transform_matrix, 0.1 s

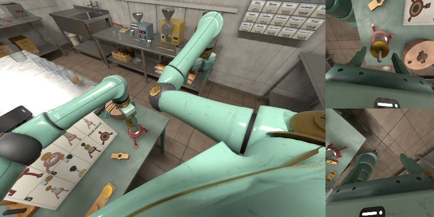R 431 -374 349, 0 0 -100, 0 -100 0, 110. L 445 -14 216, -1 -1 -100, 95 32 -1, 72. Base. Camera 101 -33 682, 55 -27 -79, -44 -90 0
right matrix: 1.000 0.000 -0.001 0.431 0.000 -1.000 0.000 -0.374 -0.001 0.000 -1.000 0.349; gripper: 0.110
left matrix: -0.321 0.947 -0.008 0.445 0.947 0.321 -0.010 -0.014 -0.007 -0.010 -1.000 0.216; gripper: 0.072
base: 0.000 0.000 0.000

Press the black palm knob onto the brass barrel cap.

right matrix: 1.000 0.000 0.000 0.431 0.000 -1.000 0.000 -0.374 0.000 0.000 -1.000 0.349
left matrix: -0.426 0.905 -0.015 0.445 0.905 0.426 -0.007 -0.014 0.000 -0.017 -1.000 0.252
